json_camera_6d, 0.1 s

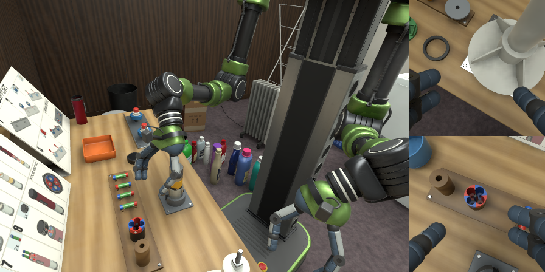R -131 115 585, -38 92 9, -80 -37 47, 59, tips 0 -39 145, 12 37 146, -12 38 147. L 168 227 430, -40 91 8, -78 -38 50, 69, tips 0 44 146, 12 -43 147, -12 -43 147. Base. Camera 573, 8 -85 -52
{"right": {"position": [-0.131, 0.115, 0.585], "rotation": [-0.464, -0.101, -0.880, -0.802, -0.374, 0.466], "gripper": 0.059, "thumb": [0.000, -0.039, 0.145], "index": [0.012, 0.037, 0.146], "middle": [-0.012, 0.038, 0.147]}, "left": {"position": [0.168, 0.227, 0.430], "rotation": [-0.484, -0.134, -0.865, -0.780, -0.382, 0.496], "gripper": 0.069, "thumb": [0.000, 0.044, 0.146], "index": [0.012, -0.043, 0.147], "middle": [-0.012, -0.043, 0.147]}, "base": [0.000, 0.000, 0.000]}

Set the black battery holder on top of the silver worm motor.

{"right": {"position": [-0.156, 0.160, 0.573], "rotation": [-0.324, -0.054, -0.944, -0.901, -0.286, 0.326], "gripper": 0.060, "thumb": [0.000, -0.039, 0.145], "index": [0.012, 0.038, 0.146], "middle": [-0.012, 0.038, 0.147]}, "left": {"position": [0.169, 0.227, 0.430], "rotation": [-0.484, -0.134, -0.865, -0.780, -0.383, 0.496], "gripper": 0.070, "thumb": [0.000, 0.044, 0.146], "index": [0.012, -0.043, 0.147], "middle": [-0.012, -0.043, 0.147]}, "base": [0.000, 0.000, 0.000]}
